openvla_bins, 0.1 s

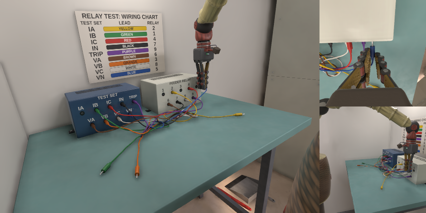R 219 -107 884, 7 95 31, 84 -23 49, 11. Base. Camera 309, -7 -94 -32

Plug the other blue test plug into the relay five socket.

127 128 128 128 128 128 11 128 128 128
